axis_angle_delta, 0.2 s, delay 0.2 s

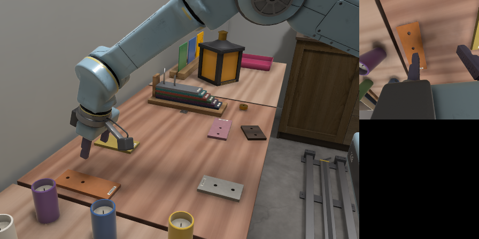R 735 168 75, 27 0 -96, -1 -100 0, 68. Base. Camera 359 673 459, 28 -85 -44, -94 -34 5

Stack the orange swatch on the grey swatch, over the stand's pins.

position: 0.2 4.9 -4.4; rotation: 0.81 -0.58 0.01 0.6; gripper: 6.8
base: 0.0 0.0 0.0
